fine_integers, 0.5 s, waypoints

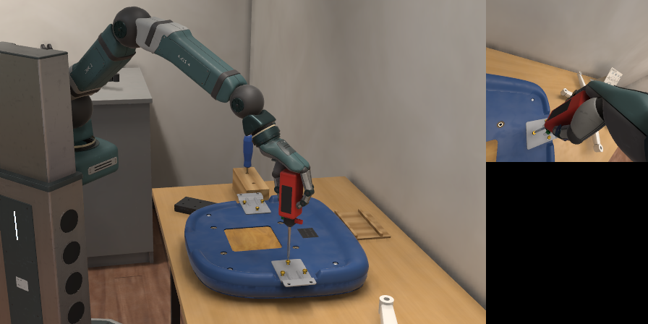R 40 -691 229, 0 -1 -100, -5 -100 1, 36, tips 15 22 124, 21 72 125, 4 73 125. Base. Camera -1139 -1267 787, 81 48 -34, 52 -85 3
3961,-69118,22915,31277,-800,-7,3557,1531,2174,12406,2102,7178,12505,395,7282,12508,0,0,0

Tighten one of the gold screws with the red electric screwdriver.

3895,-69026,22454,31276,-805,-18,2115,1804,5871,11007,2017,4511,11610,411,5741,11993,3,0,0
